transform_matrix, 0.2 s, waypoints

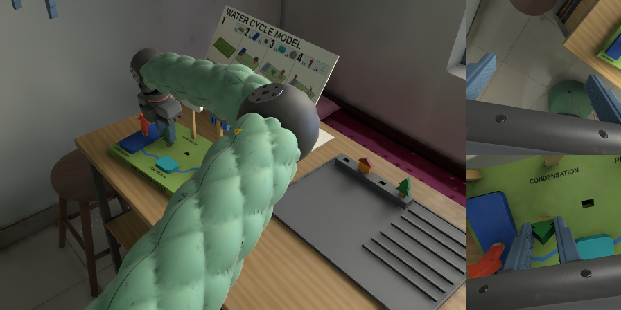R 897 173 59, 14 -3 -99, -24 -97 -1, 26. L 875 523 337, 0 0 -100, 0 -100 0, 110. Camera 123 -431 776, 69 36 -63, 47 -88 0
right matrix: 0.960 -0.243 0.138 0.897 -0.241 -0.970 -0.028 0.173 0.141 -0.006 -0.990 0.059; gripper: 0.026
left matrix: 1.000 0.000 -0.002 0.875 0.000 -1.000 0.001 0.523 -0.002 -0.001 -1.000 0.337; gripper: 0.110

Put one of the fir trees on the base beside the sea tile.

right matrix: 0.961 -0.242 0.135 0.898 -0.239 -0.970 -0.038 0.172 0.140 0.004 -0.990 0.057; gripper: 0.037
left matrix: 1.000 0.000 -0.001 0.875 0.000 -1.000 0.002 0.522 -0.001 -0.002 -1.000 0.337
